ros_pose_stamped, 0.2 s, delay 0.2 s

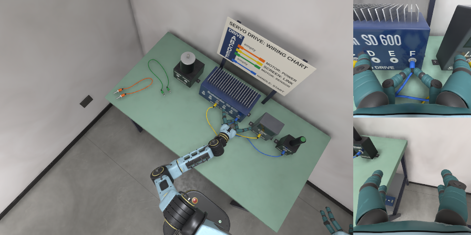R 479 -358 145, 83 19 -53, 22 -98 0, 112, tips 19 -66 131, 19 66 131, -19 66 131, -19 -66 131. L 606 260 69, 95 0 -32, 0 -100 0, 112, tips 19 86 120, 19 -86 120, -19 -9 130, -19 9 130. Base. Camera 132 296 1187, 24 20 -95, 62 -78 0
right_pose: {position: {x: 0.4786, y: -0.3583, z: 0.1446}, orientation: {x: -0.869, y: -0.097, z: -0.483, w: 0.054}}
right_gripper: {position: 0.1117}
right_thumb: {thumb_x: 0.0186, thumb_y: -0.0659, thumb_z: 0.1311}
right_index: {index_x: 0.0186, index_y: 0.0659, index_z: 0.1311}
right_middle: {middle_x: -0.0186, middle_y: 0.0660, middle_z: 0.1311}
right_ring: {ring_x: -0.0186, ring_y: -0.0659, ring_z: 0.1311}
left_pose: {position: {x: 0.6061, y: 0.2601, z: 0.0693}, orientation: {x: -0.813, y: -0.002, z: -0.583, w: 0.001}}
left_gripper: {position: 0.1117}
left_thumb: {thumb_x: 0.0186, thumb_y: 0.0857, thumb_z: 0.1202}
left_index: {index_x: 0.0186, index_y: -0.0859, index_z: 0.1203}
left_middle: {middle_x: -0.0186, middle_y: -0.0087, middle_z: 0.1300}
left_ring: {ring_x: -0.0186, ring_y: 0.0095, ring_z: 0.1301}
base: {forward: 0.0000, left: 0.0000, turn_left: 0.000}

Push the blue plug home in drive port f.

right_pose: {position: {x: 0.4800, y: -0.3583, z: 0.1439}, orientation: {x: -0.869, y: -0.097, z: -0.482, w: 0.054}}
right_thumb: {thumb_x: 0.0186, thumb_y: -0.0658, thumb_z: 0.1312}
right_index: {index_x: 0.0186, index_y: 0.0657, index_z: 0.1312}
right_middle: {middle_x: -0.0186, middle_y: 0.0657, middle_z: 0.1312}
right_ring: {ring_x: -0.0186, ring_y: -0.0657, ring_z: 0.1312}
left_pose: {position: {x: 0.6100, y: 0.2600, z: 0.0698}, orientation: {x: -0.810, y: -0.003, z: -0.587, w: 0.001}}
left_thumb: {thumb_x: 0.0186, thumb_y: 0.0853, thumb_z: 0.1199}
left_index: {index_x: 0.0186, index_y: -0.0860, index_z: 0.1201}
left_middle: {middle_x: -0.0186, middle_y: -0.0162, middle_z: 0.1290}
left_ring: {ring_x: -0.0186, ring_y: 0.0170, ring_z: 0.1292}
base: {forward: 0.0001, left: 0.0000, turn_left: 0.000}
